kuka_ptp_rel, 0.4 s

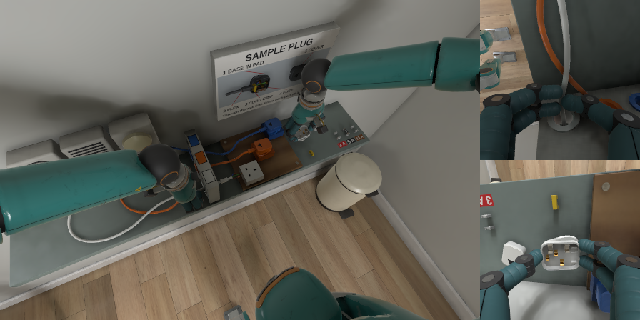R joints 108 53 -118 84 107 -64 -49, 530 -265 49, 1 -16 -99, -6 99 -16, 42, tips 0 -29 145, 12 30 146, -12 30 146. L joints 108 52 -112 107 -82 45 66, 451 101 40, 9 -17 -98, 99 -9 11, 0, tips 0 10 130, 12 -5 131, -12 -6 132. Torso joints 481. Base. Camera 212 94 633, 43 -21 -88, -35 -93 5

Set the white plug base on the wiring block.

R: PTP_REL {A1 0.95, A2 -0.18, A3 -0.67, A4 -0.43, A5 1.41, A6 -0.48, A7 -0.89}
R: GRIP(27.2)
L: PTP_REL {A1 -0.56, A2 -0.38, A3 -0.05, A4 -0.53, A5 0.23, A6 -0.11, A7 -0.38}
SET_torso({t1 1.5})
